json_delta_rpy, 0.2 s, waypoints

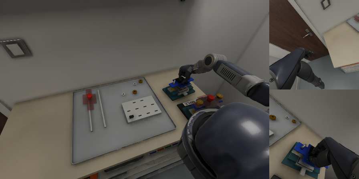R 419 -623 114, 5 -2 -100, 98 -20 5, 0, tips 16 36 124, 16 57 125, 7 45 63, -10 43 56, -22 41 51. L 368 451 346, 0 0 -100, -100 0 0, 96, tips 15 12 123, 21 -106 124, 4 -106 125, -13 -107 122, -28 -104 102. Base. Head -34 44. Camera 99 -47 606, 59 -41 -70, -57 -83 0

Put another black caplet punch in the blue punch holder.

{"right": {"position": {"x": -0.2, "y": 0.0, "z": -0.5}, "thumb": {"thumb_x": 0.0, "thumb_y": -1.1, "thumb_z": 0.0}, "index": {"index_x": -0.1, "index_y": 0.5, "index_z": 0.0}, "ring": {"ring_x": -0.2, "ring_y": 0.3, "ring_z": -0.3}, "little": {"little_x": 0.4, "little_y": 0.0, "little_z": 0.1}}, "left": {"position": {"x": -0.1, "y": -0.2, "z": 0.2}, "rotation": {"roll": 0.0, "pitch": -0.1, "yaw": 0.0}}, "base": {"forward": -0.1, "left": -0.1, "turn_left": 0.0}}
